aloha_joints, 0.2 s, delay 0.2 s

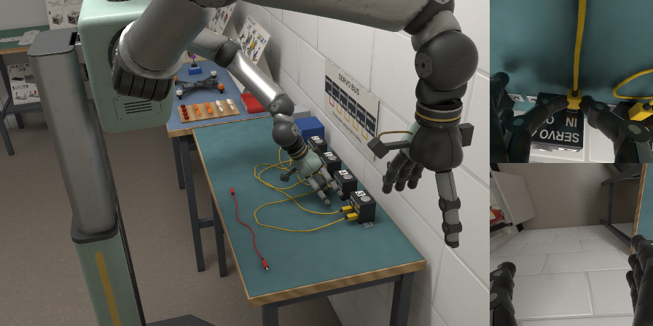R joints -20 132 -5 82 -65 43 9, 458 -614 433, 0 0 -100, 0 100 0, 126, tips 0 -75 145, 23 74 147, 0 74 147, -23 74 147. L joints 57 27 -98 90 -35 -51 38, 568 65 34, 52 -6 -85, 3 100 -6, 10, tips 0 18 145, 23 -76 146, 0 -10 146, -23 -76 145. Torso joints 871. Base. Camera 72 -1166 888, 17 85 -50, 97 -23 -6
[0.998, 0.471, -1.702, 1.569, -0.613, -0.883, 0.658, 0.08, 0.000, 0.018, 0.145, 0.023, -0.076, 0.146, 0.000, -0.010, 0.146, -0.023, -0.076, 0.145, -0.353, 2.307, -0.080, 1.438, -1.130, 0.745, 0.149, 1.00, 0.000, -0.075, 0.145, 0.023, 0.074, 0.147, 0.000, 0.074, 0.147, -0.023, 0.074, 0.147, 0.871, 0.000, 0.000, 0.000]

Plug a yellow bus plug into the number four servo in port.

[1.020, 0.450, -1.709, 1.519, -0.616, -0.843, 0.658, 0.00, 0.000, 0.000, 0.137, 0.023, -0.077, 0.145, 0.000, 0.017, 0.130, -0.023, -0.077, 0.145, -0.357, 2.309, -0.078, 1.435, -1.129, 0.748, 0.149, 1.00, 0.000, -0.075, 0.145, 0.023, 0.074, 0.147, 0.000, 0.074, 0.147, -0.023, 0.074, 0.147, 0.870, 0.000, 0.000, 0.000]
